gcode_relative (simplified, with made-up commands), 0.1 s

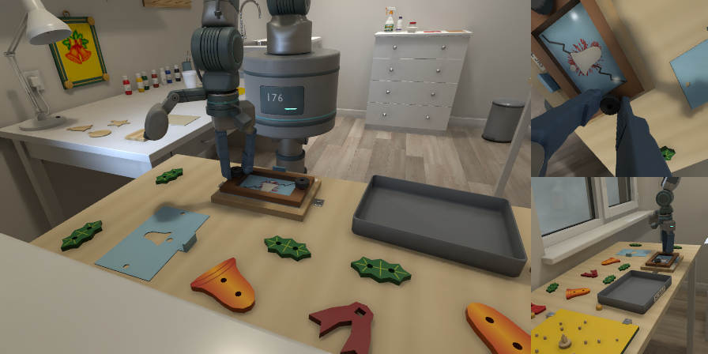R 576 -27 45, -1 -1 -100, 56 -83 0, 28. Base. Camera 1124 212 340, -85 -24 -47, -26 97 -3

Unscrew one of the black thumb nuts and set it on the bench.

G91 G1 X1.4 Y2.4 Z0.0 A0.3 B-0.3 C11.2 S25.0
